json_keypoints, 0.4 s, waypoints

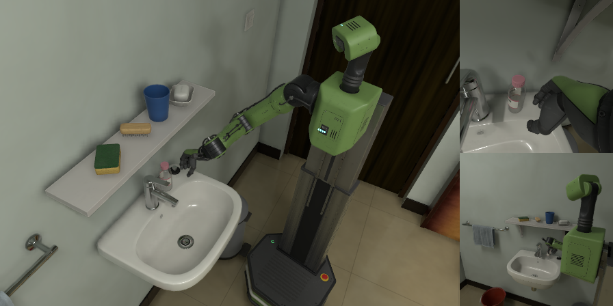R 404 -454 1061, 31 -10 -95, -34 -94 -1, 36, tips 15 22 124, 21 72 125, 4 73 125, -12 73 122. Camera 1180 315 2164, -60 -43 -67, -62 78 7
{"arm": {"points": [366.6, -441.5, 1174.7, 413.2, -427.5, 1061.5, 394.2, -479.8, 1060.9], "thumb": [15.2, 21.8, 124.0], "index": [21.0, 72.1, 125.3], "middle": [4.1, 72.7, 125.2], "ring": [-12.4, 73.2, 121.7]}}

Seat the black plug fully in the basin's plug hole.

{"arm": {"points": [306.7, -524.0, 1103.9, 343.4, -537.7, 987.1, 310.2, -581.5, 995.0], "thumb": [15.3, 21.4, 124.0], "index": [21.0, 71.7, 125.5], "middle": [4.1, 72.8, 125.2], "ring": [-12.5, 73.1, 121.8]}}
